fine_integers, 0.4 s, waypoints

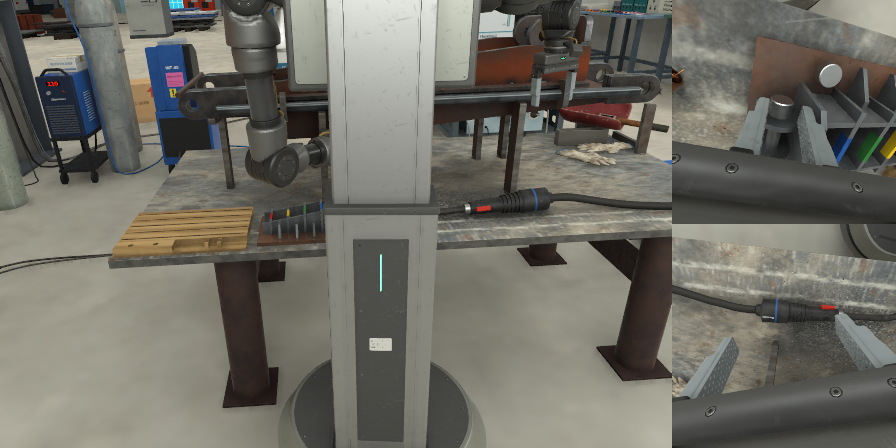R 391 -459 378, 1 -4 -100, -44 90 -4, 100. L 341 93 72, -3 17 -98, -13 98 17, 31. Base. Camera -1046 3 678, 90 8 -42, 8 -100 -4
39085,-45922,37802,-7098,30554,-632,10000,34101,9284,7222,2035,-31061,-2714,3099,0,0,0

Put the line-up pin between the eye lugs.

42647,-45715,30450,-13884,27879,-1236,10000,33542,9011,14993,4611,-31615,-1005,3119,0,11,3
